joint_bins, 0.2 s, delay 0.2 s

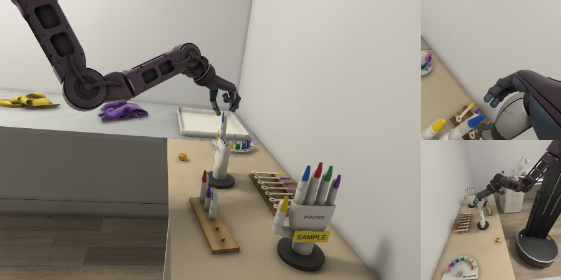R joints -7 26 56 99 9 -64 12, 290 -629 220, 12 -26 -96, 47 -83 28, 31, tips 12 17 104, 20 61 105, 6 61 105, -8 35 51, -18 34 45. Torso joints 813. Base. Camera -592 -642 424, 94 5 -33, 9 -99 12

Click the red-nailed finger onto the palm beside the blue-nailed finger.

105 114 145 136 149 145 115 101 128 128 128 128 128 128 128 128 128 128 128 128 128 128 128 128 128 128 128
